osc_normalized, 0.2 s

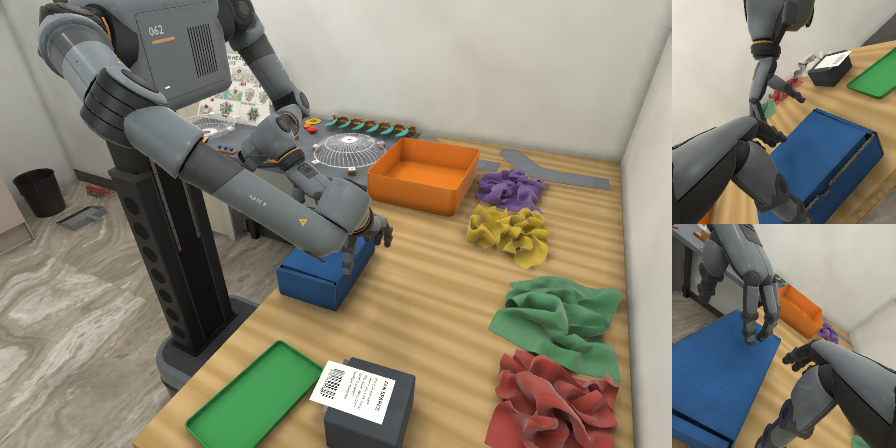R 595 -83 112, -5 4 -100, 0 100 4, 96, tips 17 -13 122, 29 106 123, 6 107 124, -18 107 121. L 458 -30 123, 12 -2 -99, -98 15 -12, 96, tips 17 13 122, 29 -102 125, 6 -108 125, -18 -107 121. Base. Camera 894 -688 639, -42 72 -55, 88 48 -4

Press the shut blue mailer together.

[-0.056, -0.129, 0.049, 0.092, -0.054, 0.025, -1.00, 0.000, 0.000, 0.000, 0.000, 0.000, 0.000, 0.000, 0.000, 0.000, 0.000, 0.000, 0.000, -0.017, 0.048, 0.012, -0.035, -0.102, -0.198, -1.00, 0.000, 0.000, 0.000, 0.000, 0.000, 0.000, 0.000, 0.000, 0.000, 0.000, 0.000, 0.000, 0.000, 0.000, 0.000]
